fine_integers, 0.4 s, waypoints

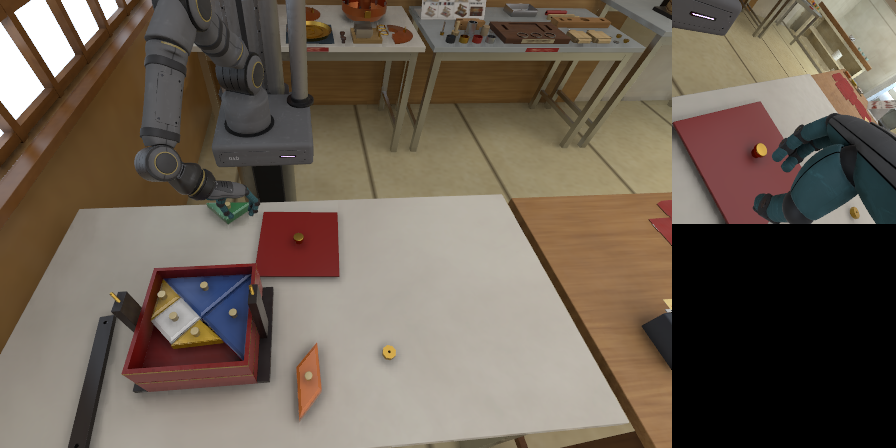R 431 4 160, 0 6 -100, -23 97 6, 33, tips 13 17 104, 20 62 105, 5 62 105. Base. Camera 970 153 754, -63 9 -77, 10 99 4
43096,358,16018,-3598,31093,939,3269,1288,1688,10408,2011,6228,10505,536,6207,10544,0,0,0

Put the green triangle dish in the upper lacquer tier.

43106,346,16014,-3598,31095,936,3196,1302,1671,10409,2007,6201,10496,534,6214,10540,-8892,-6827,3
